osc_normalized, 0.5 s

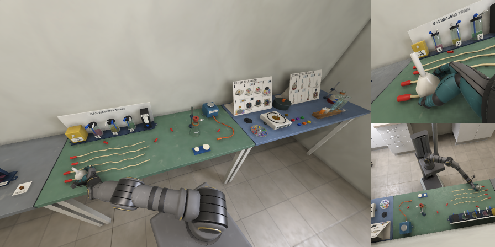R 595 459 19, 48 77 -42, 85 -53 1, 53, tips 13 5 104, 18 71 105, 4 70 105. Base. Camera 11 117 723, 63 -38 -68, -52 -86 0

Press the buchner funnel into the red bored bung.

[-0.003, -0.004, 0.094, 0.000, 0.000, 0.000, 0.14, 0.006, 0.123, -0.018, -0.004, -0.082, -0.011, 0.000, -0.043, -0.005, 0.000, 0.000, 0.000]
